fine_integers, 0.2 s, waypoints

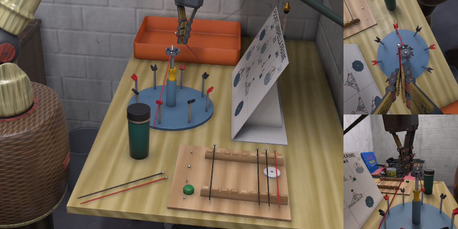R 513 464 1118, -8 -19 -98, -92 39 0, 2. Camera 651 -1213 1831, -9 85 -52, 99 12 2
51306,46432,111783,16376,-24697,1676,156

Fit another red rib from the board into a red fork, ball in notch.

49928,49260,108037,18315,-22996,2300,1
